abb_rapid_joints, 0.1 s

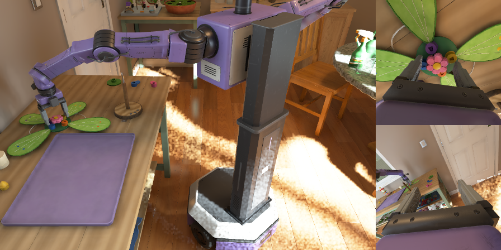R joints 54 134 78 134 43 -66 71, 303 -361 993, 72 69 -7, 64 -71 -29, 94. L joints 104 56 21 42 -16 -73 173, 491 661 816, 0 0 -100, 9 -100 0, 77. Torso joints 730. Base. Camera -678 894 1507, 62 -52 -58, -65 -76 -1
T_ROB_R: MoveAbsJ [54.0,134.4,77.5,133.6,43.2,-65.6,70.7], vmax, fine, tool0;
T_ROB_R: g_MoveTo 94.0;
T_ROB_L: MoveAbsJ [103.7,56.0,20.7,42.2,-16.0,-73.4,172.6], vmax, fine, tool0;
T_ROB_L: g_MoveTo 77.2;
Set_torso [730.5];
Set_base [0.0,0.0,0.0];

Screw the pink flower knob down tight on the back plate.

T_ROB_R: MoveAbsJ [53.9,134.6,77.6,133.7,43.1,-65.6,70.8], vmax, fine, tool0;
T_ROB_L: MoveAbsJ [104.8,55.1,16.9,42.4,-13.2,-72.4,172.8], vmax, fine, tool0;
